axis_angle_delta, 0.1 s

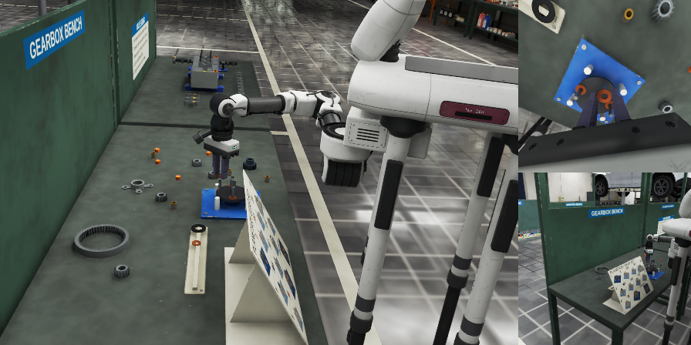R 625 -106 115, -1 0 -100, 90 -43 -1, 24. Base. Camera 149 1295 786, 22 -89 -41, -96 -27 7

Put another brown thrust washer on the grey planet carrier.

position: 0.0 -0.1 -0.5; rotation: -0.56 -0.32 0.77 0.2; gripper: 1.8
base: 0.0 0.0 0.0
